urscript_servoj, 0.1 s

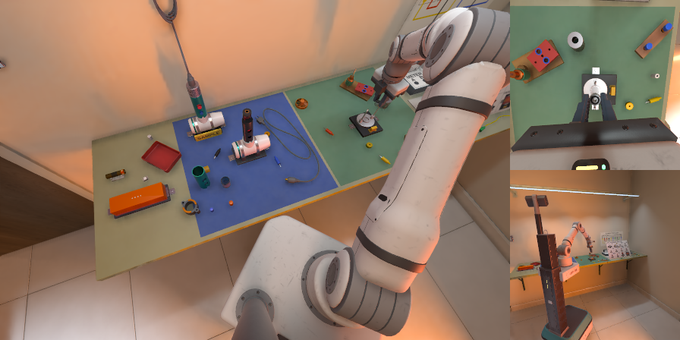R joints -6 48 79 -11 45 50, 734 44 130, 17 -12 -98, -59 -81 0, 20. Torso joints 528. Base. Head 28 63. Camera -21 179 739, 40 21 -89, 47 -88 0
servoj([-0.1118, 0.8307, 1.3821, -0.2003, 0.7802, 0.8704])
rq_move(209)
set_torso([0.528])
set_base([0.000, 0.000, 0.0000])
set_head([0.4845, 1.0989])

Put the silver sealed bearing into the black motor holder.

servoj([-0.1134, 0.8702, 1.3907, -0.2113, 0.7343, 0.8867])
rq_move(255)
set_base([0.000, 0.000, -0.0005])
